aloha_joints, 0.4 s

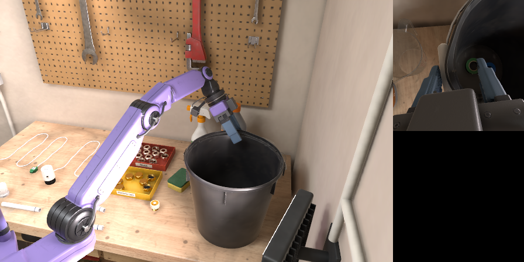R joints -16 -9 55 38 -38 88 66, 661 132 253, 26 -55 -79, -69 -68 25, 56. Camera 98 -539 796, 45 73 -52, 85 -52 0
[-0.274, -0.150, 0.952, 0.658, -0.659, 1.533, 1.158, 0.60]

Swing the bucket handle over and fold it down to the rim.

[-0.273, -0.160, 0.964, 0.706, -0.676, 1.503, 1.184, 0.97]
